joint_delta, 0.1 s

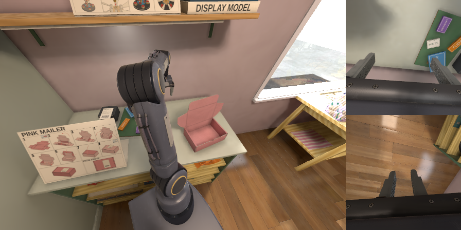R joints -17 10 -13 124 -26 43 21, 368 -218 129, 11 1 -99, 0 100 1, 28. L joints 13 0 -45 83 -15 73 19, 222 613 278, -1 15 -99, -97 24 4, 110. Torso joints 543. Base. Head 62 46. Camera 10 72 698, 33 61 -72, 88 -47 0

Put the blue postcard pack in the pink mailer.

R500499500499500502500500 L634561555450560490464500 T499 B500500500 E500500
